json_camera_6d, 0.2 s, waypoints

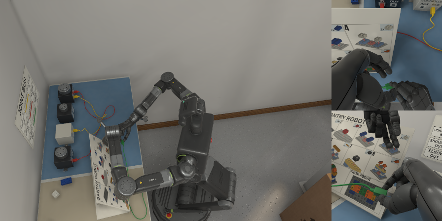R -279 191 1775, -21 96 20, -77 -4 -63, 2, tips 15 35 124, 16 58 125, 7 45 63, -10 42 56, -22 41 51. L -316 153 1667, 23 -11 97, 68 -69 -24, 31, tips 15 -24 124, 23 -70 125, 7 -70 125, -10 -40 66, -22 -39 60. Base. Camera 1652, 3 -61 -79
{"right": {"position": [-0.279, 0.191, 1.775], "rotation": [0.597, 0.286, -0.750, -0.775, -0.038, -0.631], "gripper": 0.002, "thumb": [0.015, 0.035, 0.124], "index": [0.016, 0.058, 0.125], "middle": [0.007, 0.045, 0.063], "ring": [-0.010, 0.042, 0.056], "little": [-0.022, 0.041, 0.051]}, "left": {"position": [-0.316, 0.153, 1.667], "rotation": [-0.699, -0.710, 0.085, 0.676, -0.695, -0.245], "gripper": 0.031, "thumb": [0.015, -0.024, 0.124], "index": [0.023, -0.070, 0.125], "middle": [0.007, -0.070, 0.125], "ring": [-0.010, -0.040, 0.066], "little": [-0.022, -0.039, 0.060]}, "base": [0.000, 0.000, 0.000]}

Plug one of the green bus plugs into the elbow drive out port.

{"right": {"position": [-0.299, 0.141, 1.797], "rotation": [0.670, 0.270, -0.692, -0.698, -0.090, -0.711], "gripper": 0.000, "thumb": [0.017, 0.053, 0.117], "index": [0.019, 0.039, 0.117], "middle": [0.007, 0.044, 0.063], "ring": [-0.010, 0.042, 0.056], "little": [-0.021, 0.041, 0.051]}, "left": {"position": [-0.323, 0.126, 1.694], "rotation": [-0.700, -0.703, 0.126, 0.654, -0.701, -0.285], "gripper": 0.031, "thumb": [0.015, -0.023, 0.124], "index": [0.024, -0.069, 0.125], "middle": [0.006, -0.070, 0.125], "ring": [-0.010, -0.040, 0.066], "little": [-0.021, -0.039, 0.059]}, "base": [0.000, 0.000, 0.000]}
